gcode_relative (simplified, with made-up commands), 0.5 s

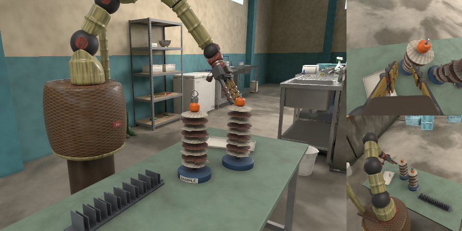R 686 274 279, 51 -28 -81, -30 -94 13, 42. Base. Camera 986 -879 490, -46 85 -24, 88 47 -2

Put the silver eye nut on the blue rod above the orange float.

G91 G1 X0.3 Y34.7 Z-49.9 A0.6 B10.0 C18.4 S41.6
